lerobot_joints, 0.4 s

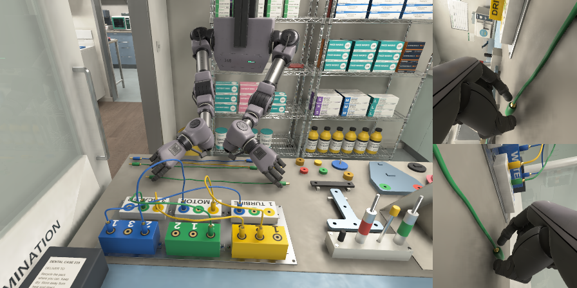R joints 49 -17 24 -81 -48 40, 751 -163 16, 21 -68 -71, 97 7 22, 11, tips 13 28 124, 22 64 126, 5 44 74, -11 40 66, -27 37 60. L joints 40 -15 43 -77 -69 39, 666 260 16, -10 70 -71, -91 -35 -22, 11, tips 13 -28 124, 22 -65 125, 5 -44 74, -11 -40 66, -27 -37 59. Torso joints 543. Base. Camera 1384 231 537, -84 -23 -48, -27 96 1
{"right_j1.pos": 49.3, "right_j2.pos": -17.3, "right_j3.pos": 23.7, "right_j4.pos": -81.1, "right_j5.pos": -47.7, "right_j6.pos": 39.9, "right_grip.pos": 11, "right_thumb_x.pos": 13.2, "right_thumb_y.pos": 28.2, "right_thumb_z.pos": 123.9, "right_index_x.pos": 22.0, "right_index_y.pos": 64.3, "right_index_z.pos": 125.6, "right_middle_x.pos": 5.0, "right_middle_y.pos": 43.6, "right_middle_z.pos": 74.1, "right_ring_x.pos": -11.3, "right_ring_y.pos": 39.9, "right_ring_z.pos": 66.1, "right_little_x.pos": -27.0, "right_little_y.pos": 37.3, "right_little_z.pos": 59.8, "left_j1.pos": 39.6, "left_j2.pos": -14.9, "left_j3.pos": 42.8, "left_j4.pos": -76.6, "left_j5.pos": -68.9, "left_j6.pos": 39.1, "left_grip.pos": 11, "left_thumb_x.pos": 12.8, "left_thumb_y.pos": -28.4, "left_thumb_z.pos": 124.1, "left_index_x.pos": 22.1, "left_index_y.pos": -65.0, "left_index_z.pos": 125.4, "left_middle_x.pos": 5.0, "left_middle_y.pos": -43.8, "left_middle_z.pos": 73.9, "left_ring_x.pos": -11.3, "left_ring_y.pos": -39.8, "left_ring_z.pos": 66.1, "left_little_x.pos": -27.0, "left_little_y.pos": -37.5, "left_little_z.pos": 59.2, "t1.pos": 543.1, "forward.pos": 0.0, "left.pos": 0.0, "turn_left.pos": 0.0}

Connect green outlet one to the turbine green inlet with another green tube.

{"right_j1.pos": 49.1, "right_j2.pos": -17.2, "right_j3.pos": 24.0, "right_j4.pos": -80.8, "right_j5.pos": -47.5, "right_j6.pos": 39.8, "right_grip.pos": 3, "right_thumb_x.pos": 15.3, "right_thumb_y.pos": 33.2, "right_thumb_z.pos": 123.9, "right_index_x.pos": 21.7, "right_index_y.pos": 56.6, "right_index_z.pos": 125.6, "right_middle_x.pos": 5.0, "right_middle_y.pos": 43.7, "right_middle_z.pos": 74.1, "right_ring_x.pos": -11.5, "right_ring_y.pos": 40.1, "right_ring_z.pos": 65.4, "right_little_x.pos": -27.2, "right_little_y.pos": 37.2, "right_little_z.pos": 59.8, "left_j1.pos": 39.3, "left_j2.pos": -14.8, "left_j3.pos": 43.1, "left_j4.pos": -76.4, "left_j5.pos": -68.6, "left_j6.pos": 39.2, "left_grip.pos": 3, "left_thumb_x.pos": 15.3, "left_thumb_y.pos": -33.4, "left_thumb_z.pos": 124.1, "left_index_x.pos": 20.9, "left_index_y.pos": -59.0, "left_index_z.pos": 125.4, "left_middle_x.pos": 5.0, "left_middle_y.pos": -43.4, "left_middle_z.pos": 73.7, "left_ring_x.pos": -11.5, "left_ring_y.pos": -40.0, "left_ring_z.pos": 65.7, "left_little_x.pos": -27.4, "left_little_y.pos": -37.7, "left_little_z.pos": 59.0, "t1.pos": 542.7, "forward.pos": 0.0, "left.pos": 0.0, "turn_left.pos": 0.0}
